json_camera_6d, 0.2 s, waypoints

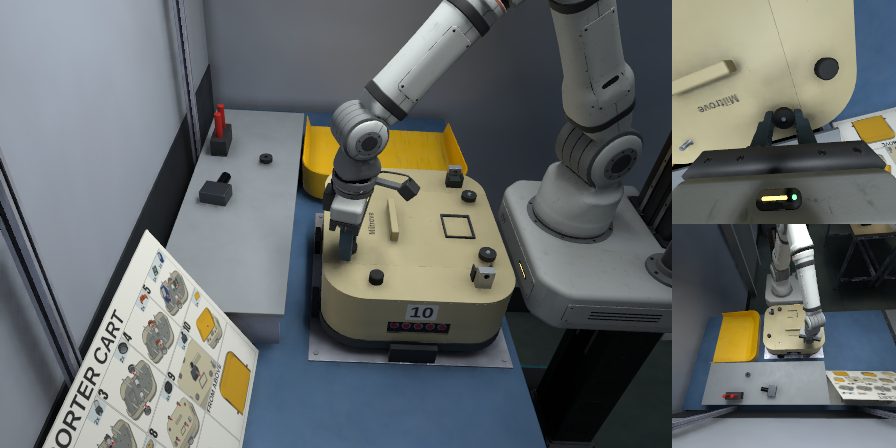R 20 38 927, -6 77 63, -24 60 -76, 29. Base. Camera 769, 6 -77 -63
{"arm": {"position": [0.020, 0.038, 0.927], "rotation": [0.969, 0.197, -0.147, -0.238, 0.603, -0.761], "gripper": 0.029}, "base": [0.000, 0.000, 0.000]}

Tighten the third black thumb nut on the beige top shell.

{"arm": {"position": [0.023, 0.039, 0.926], "rotation": [0.709, 0.474, -0.522, -0.703, 0.414, -0.578], "gripper": 0.019}, "base": [0.000, 0.000, 0.000]}
